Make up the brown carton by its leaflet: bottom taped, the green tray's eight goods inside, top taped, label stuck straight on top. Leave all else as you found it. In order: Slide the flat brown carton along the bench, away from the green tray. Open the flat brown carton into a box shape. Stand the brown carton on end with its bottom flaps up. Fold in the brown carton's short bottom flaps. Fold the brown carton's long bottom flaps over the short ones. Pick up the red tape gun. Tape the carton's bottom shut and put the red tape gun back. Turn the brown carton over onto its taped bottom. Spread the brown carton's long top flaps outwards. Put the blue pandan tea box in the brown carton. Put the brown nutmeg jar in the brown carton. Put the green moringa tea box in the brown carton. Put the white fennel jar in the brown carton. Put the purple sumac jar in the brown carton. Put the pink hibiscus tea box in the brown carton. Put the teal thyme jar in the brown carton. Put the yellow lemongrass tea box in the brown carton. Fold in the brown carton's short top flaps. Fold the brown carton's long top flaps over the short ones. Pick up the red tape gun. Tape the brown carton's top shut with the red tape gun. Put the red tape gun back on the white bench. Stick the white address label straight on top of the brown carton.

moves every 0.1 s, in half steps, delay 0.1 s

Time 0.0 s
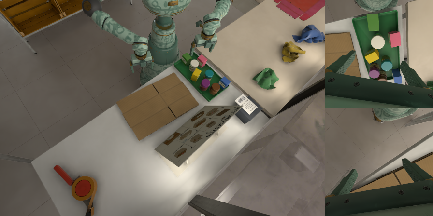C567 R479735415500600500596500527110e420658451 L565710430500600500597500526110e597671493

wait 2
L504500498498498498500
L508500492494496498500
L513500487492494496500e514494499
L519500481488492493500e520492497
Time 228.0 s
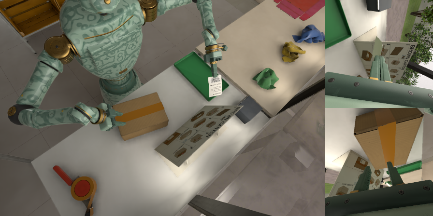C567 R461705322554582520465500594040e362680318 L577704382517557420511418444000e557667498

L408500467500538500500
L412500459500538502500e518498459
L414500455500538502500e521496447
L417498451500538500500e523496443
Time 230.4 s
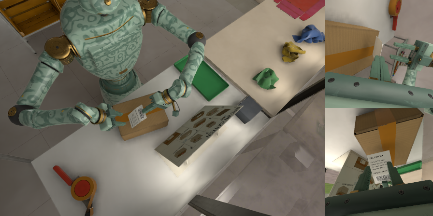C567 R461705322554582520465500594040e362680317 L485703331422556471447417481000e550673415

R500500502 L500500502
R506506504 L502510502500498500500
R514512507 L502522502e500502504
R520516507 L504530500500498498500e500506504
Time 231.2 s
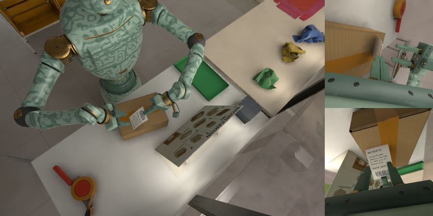C567 R467710324554582521465500594040e368684316 L486713331424558470446418479000e551676417

R521518509 L516530509502500492500
R523520509 L514532507502500494500
R523520509 L514534505502500494500
R520520507 L512530505502500492500
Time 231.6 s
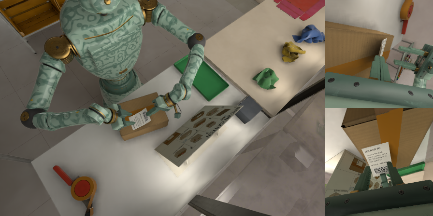C567 R472714326554582521464500593040e371686316 L489719333427562471443421477000e551677418

R518522507 L506522504502500494500
R516522507498498500500 L504512504
R514522507
R510524505500500500500
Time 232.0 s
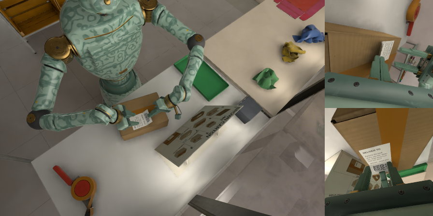C567 R476720328553582521463500593040e376690316 L491724333429565472440424476000e551678418

R506524504 L500498502
R504524504
R504522502
R504520502
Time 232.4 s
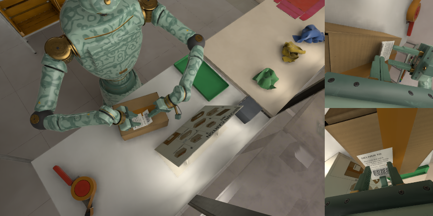C567 R478725328553582521463500593040e377693316 L491724333429565472440424476000e551678418

R502516502
R500510502
hold
hold
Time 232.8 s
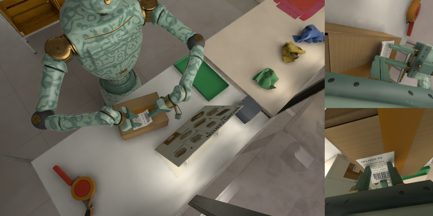C567 R478727329554581521463500593040e377693317 L491724333429565472440424476000e551678418

L500498502500500500514
hold
hold
L502498500
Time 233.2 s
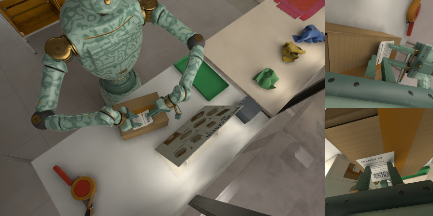C567 R478727329554581521463500593040e377693317 L491724333429565472440424476014e551678418

L506494502
L516486507
L525476510
L527472512
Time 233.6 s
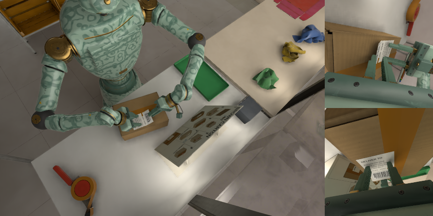C567 R478727329554581521463500593040e377693317 L494721335429565472440424476014e552677420

L518470507502502496500
L498468500503502490500
L476472493505500488500
L459478486505500488500
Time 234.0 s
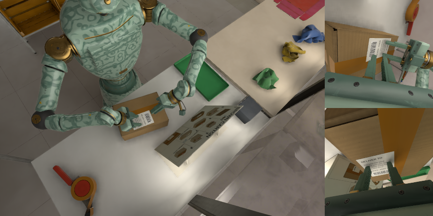C567 R478727329554581521463500593040e377693317 L495715335432568473436427475014e553672420

L449492481505500490500
L445508479502500494500
L449520479
L457526481
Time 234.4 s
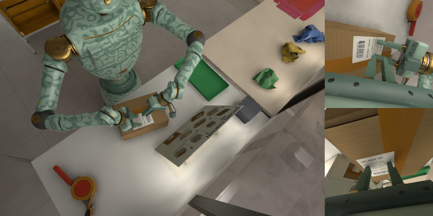C567 R478727329554581521463500593040e377693317 L483716330436573475432432473014e546669410

L469528488
L482528493
L492526498
L496526500
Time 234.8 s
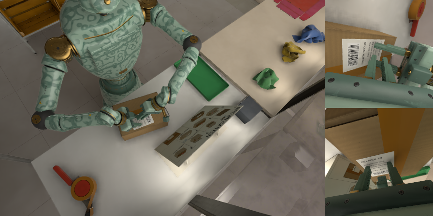C567 R478727329554581521463500593040e377693317 L478721329436573475432431473014e544672408

L500522500
L500520500
L500514500
hold
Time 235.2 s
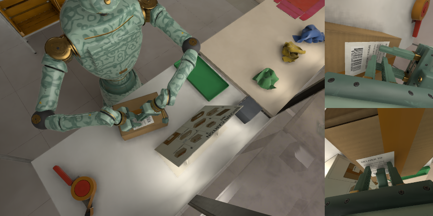C567 R478727329554581521463500593040e377693317 L478726329436573475432431473014e543675408

hold
L512502503
L522504507
L531504510
L533504512
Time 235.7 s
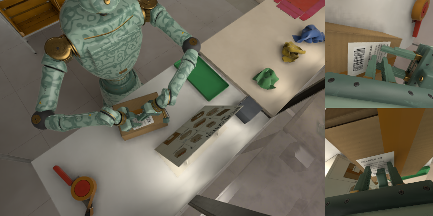C567 R478727329554581521463500593040e377693317 L479726329436572475433431474014e544675409

L535504514
L535504514
L535504514502500496500
R498508500 L533504512
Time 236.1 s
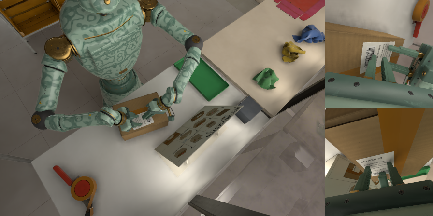C567 R478727329554581521463500593040e377693317 L486726332436572474433431474014e547675413

R492508498 L531504512
R486508495 L527504510
R480508493 L518504507
R476508493
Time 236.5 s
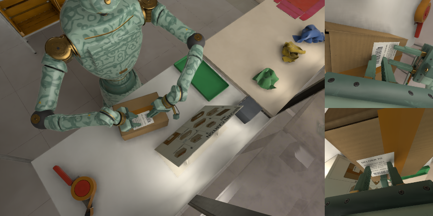C567 R477727328554581522463500593040e375693317 L492726334436572475433431473014e550675416

R478508493
R480508493
hold
hold
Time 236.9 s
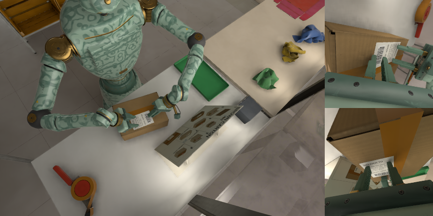C567 R474727327555581522463500593040e371693318 L492726334436573475432431473014e550675416

R494508498
hold
R494506498 L502500500
R492494498 L506490502
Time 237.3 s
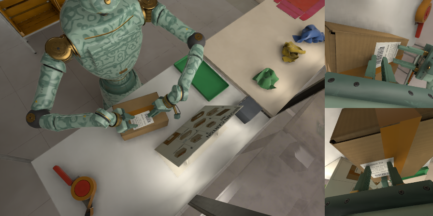C567 R473727327555581522463500593040e371692318 L492726334436573475432431473014e550675416

R486478495 L514474505
R473450488 L527450512
R455434483 L543434519
R437434478 L557434525
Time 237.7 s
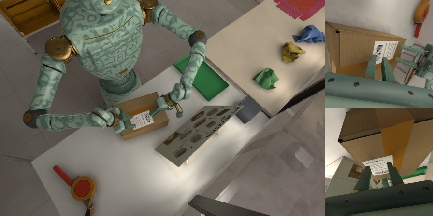C567 R469720325554582521463500593040e366687317 L497719336437573475432432473014e553669420

R427440474 L566440528
R427440474 L570442528
R429438474 L570438528
R437432478 L563434526
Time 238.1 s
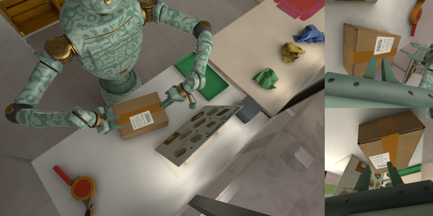C567 R455708319554582521463500593040e356680320 L510707341437573475432432473014e557664426

R449430483 L551436523
R467444488 L537450516
R480462493 L523468509
R490482495 L512484503
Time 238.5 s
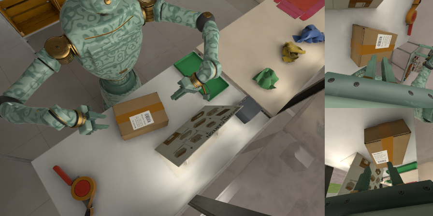C567 R444693315554582521463500593040e349673323 L522693346436573475432432473014e559657432

hold
hold
hold
hold
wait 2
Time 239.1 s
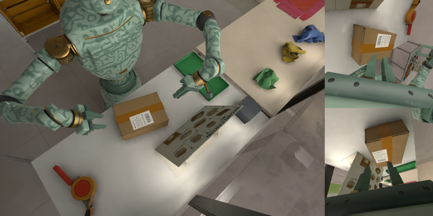C567 R443692315553582521463500593040e349672323 L523692346436573475432432473014e559657432

L500502502
hold
hold
hold
hold
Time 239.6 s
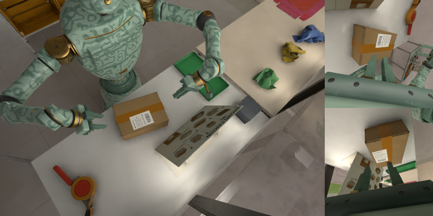C567 R443692315553582521463500593040e349672323 L523692346436573475432432473014e559657432

hold
R500498502
hold
hold
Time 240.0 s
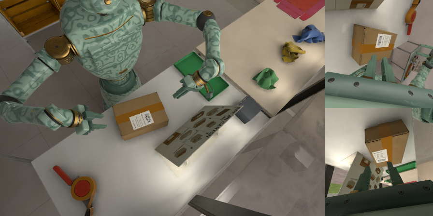C567 R443692315553582521463500593040e349672323 L523692346436573475432432473014e559657432

hold
hold
hold
hold
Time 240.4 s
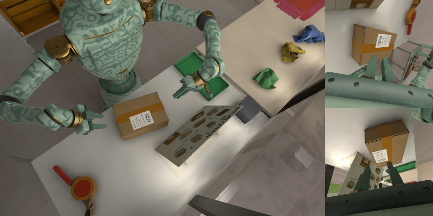C567 R443692315553582521463500593040e349672323 L523692346436573475432432473014e559657432

done
